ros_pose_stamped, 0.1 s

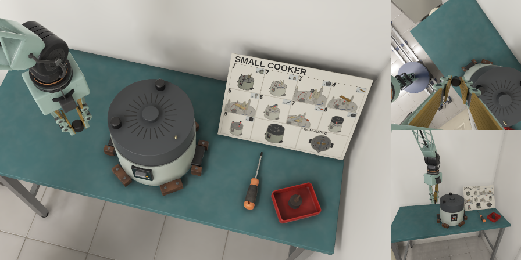R 630 -240 1044, 1 1 -100, 71 -70 0, 29. Base. Camera 168 -679 2141, 43 10 -90, 24 -97 0
pose: {position: {x: 0.6303, y: -0.2401, z: 1.0437}, orientation: {x: -0.923, y: -0.385, z: -0.005, w: 0.005}}
gripper: {position: 0.0286}
base: {forward: 0.0000, left: 0.0000, turn_left: 0.000}

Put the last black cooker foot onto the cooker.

pose: {position: {x: 0.6399, y: -0.2907, z: 1.0665}, orientation: {x: -0.857, y: -0.515, z: -0.001, w: 0.000}}
gripper: {position: 0.0000}
